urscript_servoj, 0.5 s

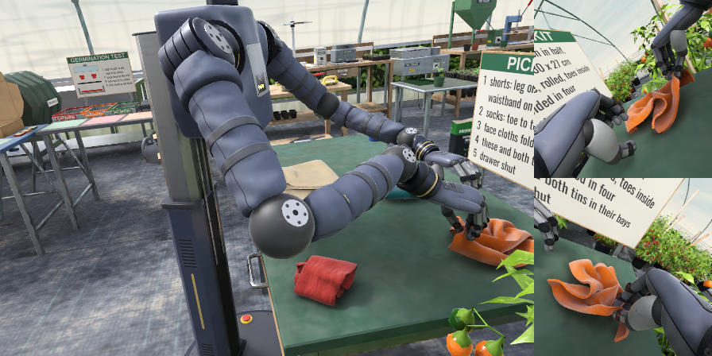R joints 34 35 -61 104 3 -61 71, 568 -108 897, 25 13 -96, 97 -3 25, 1, tips 15 37 125, 22 53 126, 3 53 126, -13 47 121, -28 49 109. L joints 36 35 -57 78 123 -19 -72, 600 74 888, 29 -51 -81, -56 60 -58, 34, tips 15 -22 124, 21 -71 125, 4 -72 126, -13 -71 121, -27 -74 109. Torso joints 785. Base. Camera 339 -830 1317, -24 89 -38, 97 22 -9
servoj([0.5966, 0.6034, -1.0576, 1.8200, 0.0469, -1.0708, 1.2353]) # right
rq_move(251) # right
set_thumb([0.015, 0.037, 0.125]) # right
set_index([0.022, 0.053, 0.126]) # right
set_middle([0.003, 0.053, 0.126]) # right
set_ring([-0.013, 0.047, 0.121]) # right
set_little([-0.028, 0.049, 0.109]) # right
servoj([0.6218, 0.6146, -1.0009, 1.3573, 2.1496, -0.3387, -1.2507]) # left
rq_move(164) # left
set_thumb([0.015, -0.022, 0.124]) # left
set_index([0.021, -0.071, 0.125]) # left
set_middle([0.004, -0.072, 0.126]) # left
set_ring([-0.013, -0.071, 0.121]) # left
set_little([-0.027, -0.074, 0.109]) # left
set_torso([0.785])
set_base([0.000, 0.000, 0.0000])

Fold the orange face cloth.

servoj([0.6234, 0.7367, -0.9977, 2.0289, 0.2246, -1.0893, 1.1676]) # right
rq_move(255) # right
set_thumb([0.017, 0.059, 0.117]) # right
set_index([0.020, 0.042, 0.122]) # right
set_middle([0.004, 0.045, 0.122]) # right
set_ring([-0.013, 0.048, 0.122]) # right
set_little([-0.028, 0.050, 0.109]) # right
servoj([0.6222, 0.6149, -1.0017, 1.3578, 2.1491, -0.3379, -1.2499]) # left
set_thumb([0.015, -0.023, 0.125]) # left
set_index([0.021, -0.071, 0.126]) # left
set_middle([0.004, -0.072, 0.125]) # left
set_base([0.000, 0.000, -0.0003])
